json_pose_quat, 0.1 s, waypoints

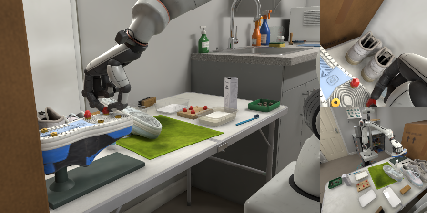R 548 268 856, 3 1 -100, 97 25 4, 2, tips 22 49 155, 26 82 157, 9 62 99, -14 58 87, -30 57 79. Base. Camera -112 767 1072, 66 -71 -24, -74 -67 -3
{"arm": {"position": [0.548, 0.268, 0.856], "rotation": [0.010, 0.614, 0.789, 0.015], "gripper": 0.002, "thumb": [0.022, 0.049, 0.155], "index": [0.026, 0.082, 0.157], "middle": [0.009, 0.062, 0.099], "ring": [-0.014, 0.058, 0.087], "little": [-0.030, 0.057, 0.079]}, "base": [0.000, 0.000, 0.000]}

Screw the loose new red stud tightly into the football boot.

{"arm": {"position": [0.547, 0.268, 0.855], "rotation": [0.009, 0.617, 0.787, 0.011], "gripper": 0.000, "thumb": [0.025, 0.057, 0.151], "index": [0.028, 0.073, 0.153], "middle": [0.009, 0.062, 0.098], "ring": [-0.015, 0.059, 0.086], "little": [-0.030, 0.057, 0.078]}}
